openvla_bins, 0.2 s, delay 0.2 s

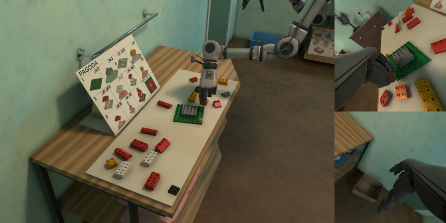R 532 -636 1870, 3 75 66, -91 -25 32, 96, tips 15 -12 123, 26 105 124, 5 106 125, -16 106 122, -40 102 103. L 162 -56 1368, 0 81 59, 18 -58 80, 7, tips 15 -36 124, 21 -58 125, 5 -58 125, -12 -43 56, -28 -40 51. Base. Camera 1583, 0 -81 -59

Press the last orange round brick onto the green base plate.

128 128 128 128 128 128 255 128 128 128 128 128 128 128 128 128 128 128 128 128 128 128 128 131 131 128 128 128 0 128 128 128 128 128 128 128 128 128 128 128 128 128 128 128 128 128 128
